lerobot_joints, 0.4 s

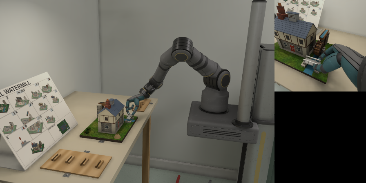R joints -48 50 -60 128 -57 -68 102, 474 79 44, 0 60 -80, 100 -1 -1, 5, tips 13 26 104, 13 50 105, 6 37 56. Torso joints 571. Base. Camera 115 1315 566, 24 -92 -30, -97 -26 1
{"j1.pos": -48.4, "j2.pos": 50.4, "j3.pos": -59.5, "j4.pos": 127.7, "j5.pos": -56.5, "j6.pos": -67.8, "j7.pos": 101.5, "grip.pos": 6, "thumb_x.pos": 13.4, "thumb_y.pos": 26.2, "thumb_z.pos": 104.5, "index_x.pos": 13.3, "index_y.pos": 49.5, "index_z.pos": 104.7, "middle_x.pos": 5.7, "middle_y.pos": 37.1, "middle_z.pos": 55.8, "t1.pos": 571.0, "forward.pos": 0.0, "left.pos": 0.0, "turn_left.pos": 0.0}

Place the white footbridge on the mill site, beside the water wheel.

{"j1.pos": -45.7, "j2.pos": 51.5, "j3.pos": -57.4, "j4.pos": 127.1, "j5.pos": -55.2, "j6.pos": -70.6, "j7.pos": 100.4, "grip.pos": 1, "thumb_x.pos": 13.6, "thumb_y.pos": 29.0, "thumb_z.pos": 104.0, "index_x.pos": 13.7, "index_y.pos": 47.0, "index_z.pos": 103.8, "middle_x.pos": 5.7, "middle_y.pos": 37.1, "middle_z.pos": 56.1, "t1.pos": 571.0, "forward.pos": 0.1, "left.pos": -0.1, "turn_left.pos": 0.0}
